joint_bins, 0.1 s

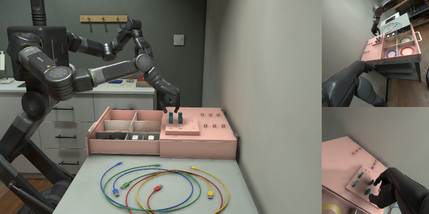R joints 65 42 -56 79 -132 66 -148, 634 -283 963, 5 0 -100, 100 0 5, 14, tips 15 26 124, 15 68 126, 7 44 74, -10 40 66, -21 39 59. L joints 60 49 -32 107 84 -90 -10, 458 215 1085, 0 0 -100, -57 82 0, 96, tips 15 12 123, 21 -106 124, 4 -106 125, -13 -107 122, -28 -104 102. Torso joints 327. Base. Camera 641 -1363 1324, -4 95 -31, 100 4 0

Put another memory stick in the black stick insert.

128 128 128 128 128 128 128 38 128 128 128 128 128 128 128 128 128 128 128 128 128 128 128 128 128 128 128 128 128 128 255 128 128 128 128 128 128 128 128 128 128 128 128 128 128 128 128 128 128 128
